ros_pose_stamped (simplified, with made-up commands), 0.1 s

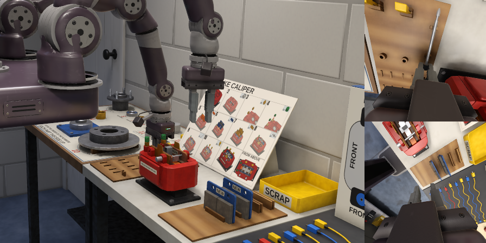R 393 -189 256, -1 0 -100, 94 -34 -1, 28. L 475 140 38, 0 0 -100, 1 -100 0, 12. Base. Camera -314 -1185 557, 53 81 -25, 84 -54 4
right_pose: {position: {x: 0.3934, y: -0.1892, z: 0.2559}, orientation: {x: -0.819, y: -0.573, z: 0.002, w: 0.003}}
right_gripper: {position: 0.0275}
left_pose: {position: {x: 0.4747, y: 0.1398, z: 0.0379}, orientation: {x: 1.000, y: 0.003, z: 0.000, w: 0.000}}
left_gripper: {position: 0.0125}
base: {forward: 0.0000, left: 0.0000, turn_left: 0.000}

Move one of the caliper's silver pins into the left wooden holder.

right_pose: {position: {x: 0.3933, y: -0.1891, z: 0.2560}, orientation: {x: -0.819, y: -0.573, z: 0.002, w: 0.003}}
left_pose: {position: {x: 0.4745, y: 0.1389, z: 0.0330}, orientation: {x: 1.000, y: 0.003, z: 0.000, w: 0.000}}
left_gripper: {position: 0.0000}
base: {forward: -0.0002, left: 0.0000, turn_left: 0.000}
